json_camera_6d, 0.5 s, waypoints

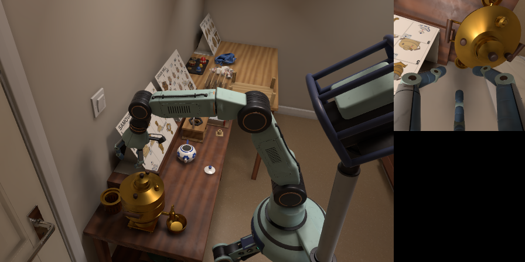R -239 99 1066, -27 71 65, -44 50 -74, 58, tips 0 -37 146, 32 18 147, -32 19 147. Base. Camera 1039, 6 -79 -61
{"arm": {"position": [-0.239, 0.099, 1.066], "rotation": [0.854, 0.487, -0.183, -0.445, 0.502, -0.742], "gripper": 0.058, "thumb": [0.000, -0.037, 0.146], "index": [0.032, 0.018, 0.147], "middle": [-0.032, 0.019, 0.147]}, "base": [0.000, 0.000, 0.000]}

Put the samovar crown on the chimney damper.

{"arm": {"position": [-0.272, 0.094, 1.106], "rotation": [0.964, 0.220, 0.148, -0.025, 0.633, -0.774], "gripper": 0.068, "thumb": [0.000, -0.043, 0.146], "index": [0.037, 0.021, 0.147], "middle": [-0.037, 0.022, 0.147]}, "base": [0.000, 0.000, 0.000]}
